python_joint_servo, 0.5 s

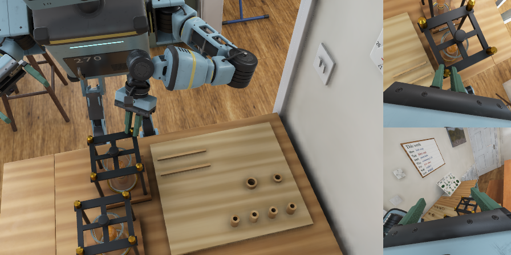R joints 92 36 -18 127 -120 71 37, 516 -144 449, 75 66 -7, 63 -75 -20, 110. L joints 114 36 -69 125 -104 91 53, 461 79 199, 38 -25 -89, -55 -83 0, 17. Torso joints 396. Base. Camera 1162 147 1134, -59 9 -81, 17 99 -1
right.servo_j([1.598, 0.631, -0.312, 2.221, -2.097, 1.240, 0.642])
right.gripper.move(0.110)
left.servo_j([1.994, 0.625, -1.210, 2.180, -1.809, 1.584, 0.923])
left.gripper.move(0.017)
torso.move(0.396)
base.move(0.000, 0.000, 0.000)

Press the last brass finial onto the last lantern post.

left.servo_j([1.998, 0.624, -1.207, 2.178, -1.803, 1.587, 0.922])
left.gripper.move(0.034)
